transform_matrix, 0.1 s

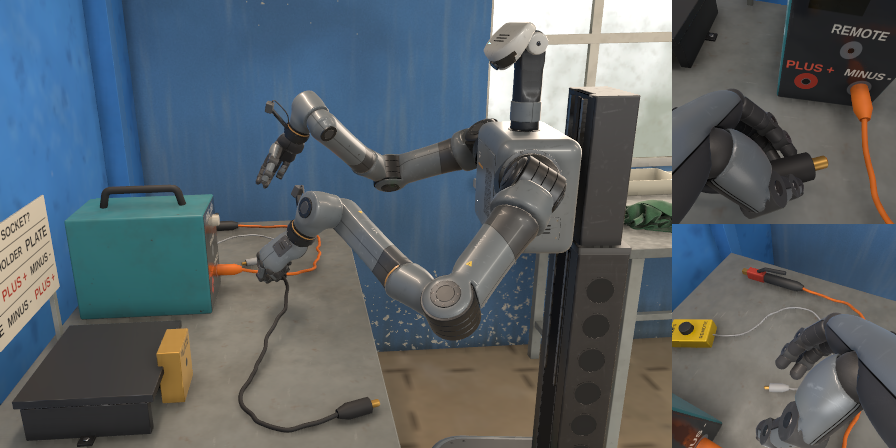R 662 -148 255, 44 39 -81, 24 -92 -31, 54, tips 17 11 124, 27 82 125, 6 82 125, -13 40 66. L 602 75 100, 5 -65 -76, -85 -43 32, 19, tips 17 -29 123, 25 -64 125, 6 -65 124, -14 -43 56. Base. Camera 384 1364 631, 6 -95 -31, -100 -6 -2
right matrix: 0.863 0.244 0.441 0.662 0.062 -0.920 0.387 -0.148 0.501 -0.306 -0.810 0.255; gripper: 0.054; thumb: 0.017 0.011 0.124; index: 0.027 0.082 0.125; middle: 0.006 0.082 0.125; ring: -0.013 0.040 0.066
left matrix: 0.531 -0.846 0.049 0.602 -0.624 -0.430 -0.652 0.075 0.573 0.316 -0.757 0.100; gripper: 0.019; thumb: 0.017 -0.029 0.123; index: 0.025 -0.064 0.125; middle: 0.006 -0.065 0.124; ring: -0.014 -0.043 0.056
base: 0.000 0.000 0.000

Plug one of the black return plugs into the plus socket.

right matrix: 0.863 0.244 0.441 0.662 0.062 -0.920 0.387 -0.148 0.501 -0.307 -0.809 0.255; thumb: 0.016 0.011 0.124; middle: 0.006 0.083 0.124
left matrix: 0.635 -0.758 0.145 0.613 -0.530 -0.565 -0.632 0.071 0.561 0.325 -0.761 0.099; gripper: 0.004; thumb: 0.027 -0.079 0.093; index: 0.023 -0.034 0.111; middle: 0.006 -0.040 0.111; ring: -0.013 -0.043 0.056
